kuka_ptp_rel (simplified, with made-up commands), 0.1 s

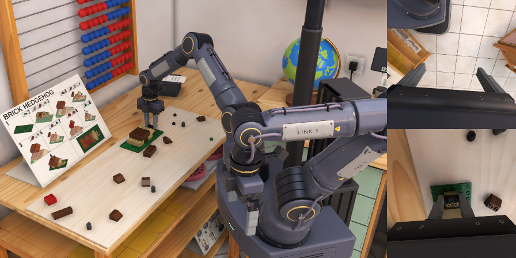R joints 71 43 11 69 -21 52 -99, 282 -690 47, 0 0 -100, -71 70 0, 31. L joints -14 -22 -5 121 -22 85 13, 241 269 337, 0 0 -100, 0 100 0, 110. Torso joints 533. Base. Camera 564 1016 1021, -23 -83 -50, -97 26 1

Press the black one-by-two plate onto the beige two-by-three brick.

R: GRIP(46.0)
